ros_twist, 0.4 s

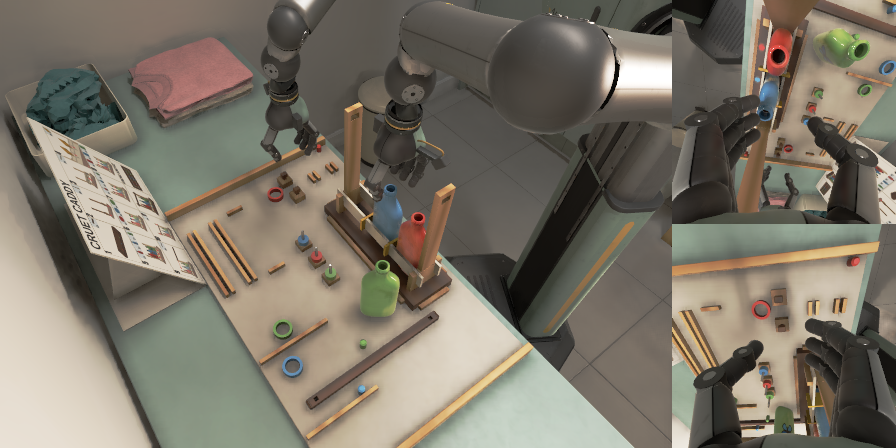R 629 -97 153, 1 1 -100, -86 -50 -1, 49, tips 0 -34 145, 23 32 147, 0 33 146, -23 33 146. L 433 122 265, 4 0 -100, 75 66 3, 55, tips 0 37 144, 23 -35 146, 0 -36 146, -23 -36 146. Base. Camera 569 718 949, -3 -60 -80, -100 7 -1

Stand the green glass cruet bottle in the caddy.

right_twist: {linear: {x: 0.000, y: 0.001, z: 0.000}, angular: {x: 0.00, y: 0.00, z: 0.00}}
right_gripper: {position: 0.050}
right_thumb: {thumb_x: 0.000, thumb_y: 0.000, thumb_z: 0.000}
right_index: {index_x: 0.000, index_y: 0.000, index_z: 0.000}
right_middle: {middle_x: 0.000, middle_y: 0.000, middle_z: 0.000}
right_ring: {ring_x: 0.000, ring_y: 0.000, ring_z: 0.000}
left_twist: {linear: {x: 0.050, y: 0.212, z: -0.007}, angular: {x: -0.15, y: -0.31, z: 1.08}}
left_gripper: {position: 0.056}
left_thumb: {thumb_x: 0.000, thumb_y: 0.000, thumb_z: 0.000}
left_index: {index_x: 0.000, index_y: 0.000, index_z: 0.000}
left_middle: {middle_x: 0.000, middle_y: 0.000, middle_z: 0.000}
left_ring: {ring_x: 0.000, ring_y: 0.000, ring_z: 0.000}
cmd_vel: {linear: {x: 0.000, y: 0.000}, angular: {z: 0.000}}
